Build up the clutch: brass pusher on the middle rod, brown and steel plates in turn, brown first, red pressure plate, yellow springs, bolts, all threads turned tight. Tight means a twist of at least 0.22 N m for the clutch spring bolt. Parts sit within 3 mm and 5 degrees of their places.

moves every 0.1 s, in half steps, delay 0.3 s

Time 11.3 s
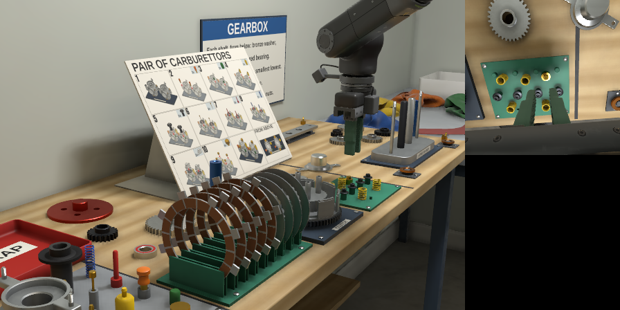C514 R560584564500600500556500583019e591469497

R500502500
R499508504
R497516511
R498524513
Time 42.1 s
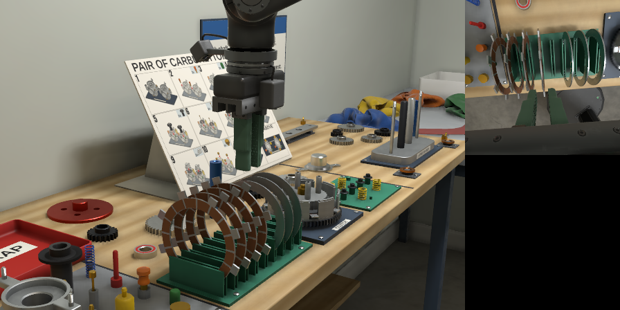C514 R502562458500600500556500583016e579454439

R502514499
R502524499
R504530499
R504528499
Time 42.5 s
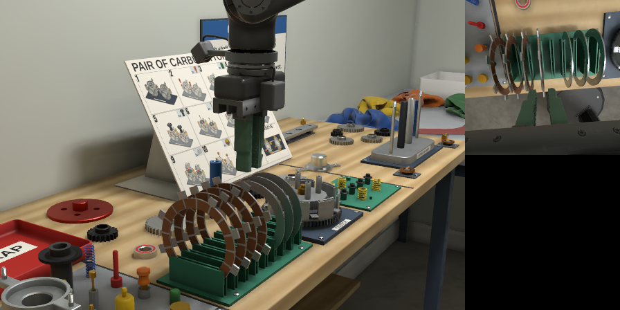C514 R502563459500600500556500583016e579454439

R502518499
hold
R502500499
R502498499500500500484
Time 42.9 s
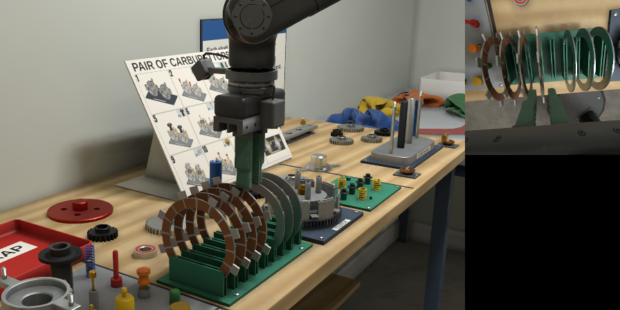C514 R503569458500600500556500583016e576456439

hold
hold
hold
hold
hold
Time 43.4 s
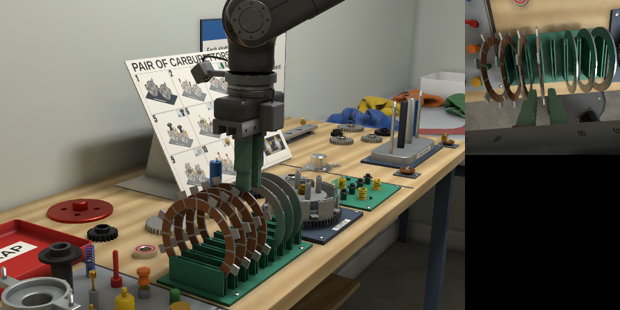C514 R502570458500600500556500583005e575457439

R504482499
R504462499
R502436499
R503420503496500499500
R506424515485502498500
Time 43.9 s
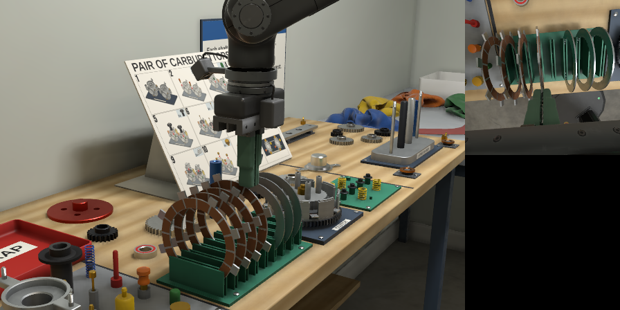C514 R503567458500600500556500583001e576456439

R508440529472504496500
R511462545457506494500
R515482558444508493500
R520496563439510499500
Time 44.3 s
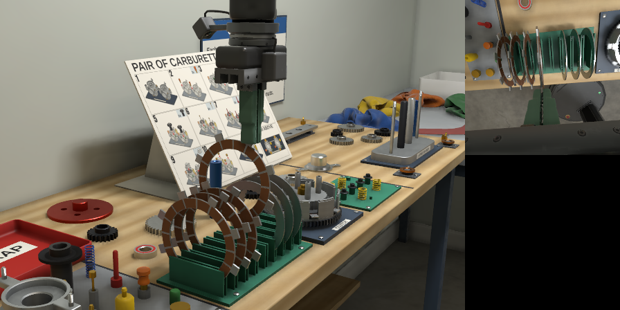C514 R503552460501600492557506582001e582452441

R526502561441512504500
R532504555443518512500
R535510548448524521500
R539514541454530528500
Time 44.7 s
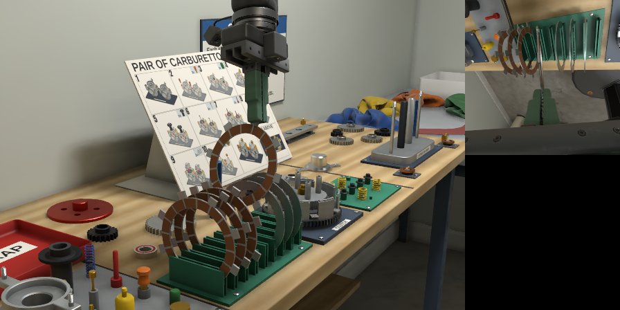C514 R506549473501588453562536569001e579456456

R543514535457534533500
R544516529465538537500
R541516521473542537500
R540516509483546536500
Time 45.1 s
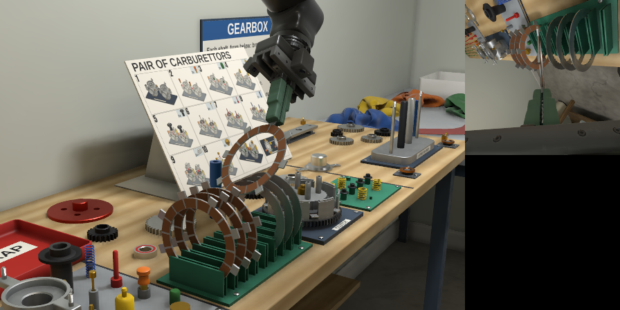C514 R514551483476562426563568537001e582459473

R538514504491550536500
R535514500495554535500
R531516499499554534500
R531522508504554530500
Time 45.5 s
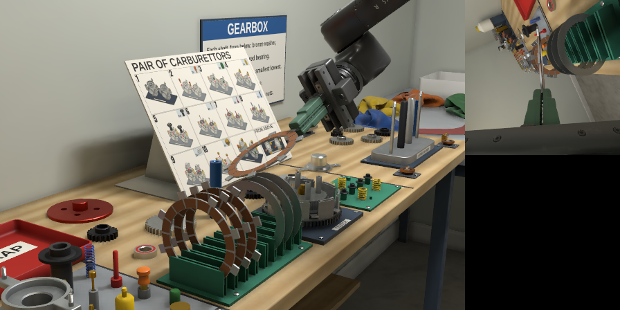C514 R522555488438537431547588504001e592458482

R535528519508556527500
R541534536512556521500
R545540549515554516500
R543546556515554510500
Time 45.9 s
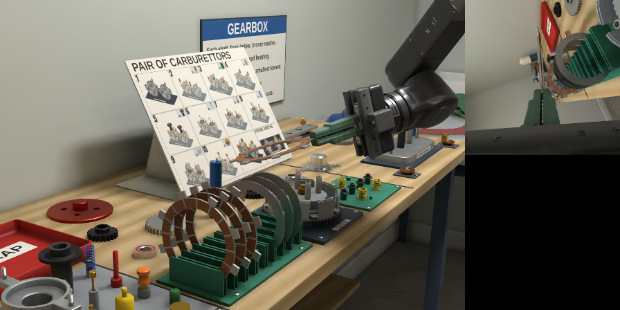C514 R529560489409518464523597491001e600458488

R539548557517550508500
R529542542514536504500
R517536524507520502500
R507522509502508501500
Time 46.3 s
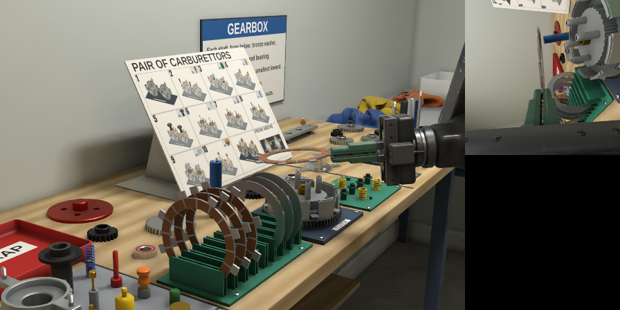C514 R538568499401510500510599493001e602468503

R501510502502502501500
R499502498
hold
hold
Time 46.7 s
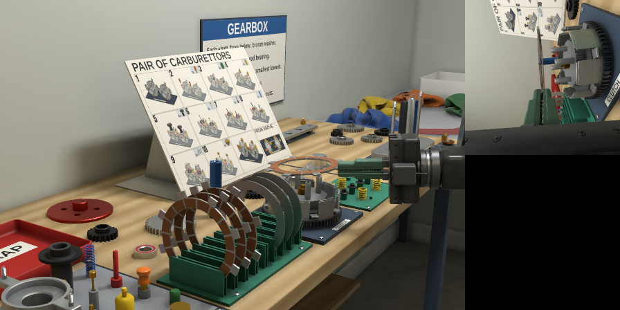C514 R542576505402507519507600498001e601479514

hold
hold
R499500496
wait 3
R499508498
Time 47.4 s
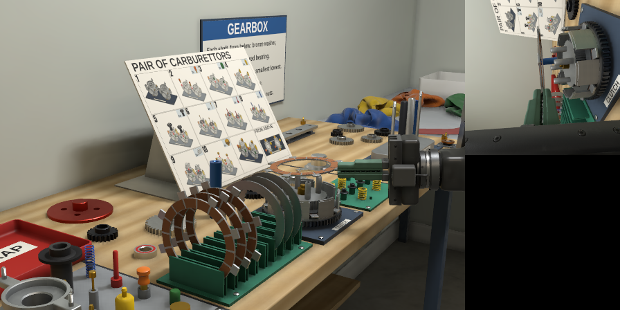C514 R542576505402507519507600499001e600480514

R499518498501500502500
R499532498
R499542498501500502500
R499540498501500502500
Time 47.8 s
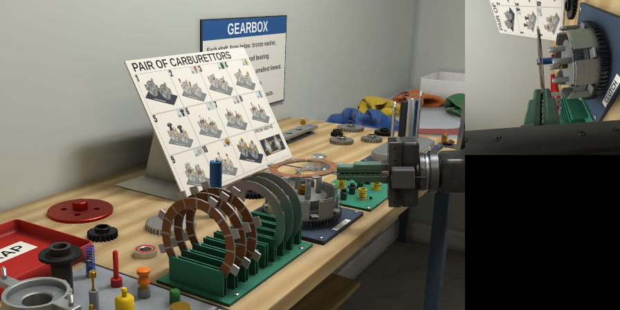C514 R542577505402507519507600499001e600481515

R501530498
R501524498
R501522498
R499518498
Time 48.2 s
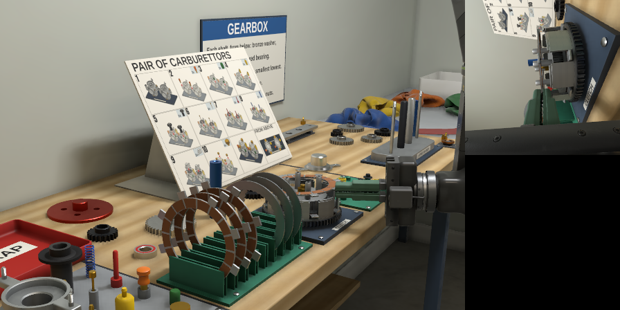C514 R541586505402505519505600499001e596492521

R499514498500500500510
R499508498500500500507
hold
hold
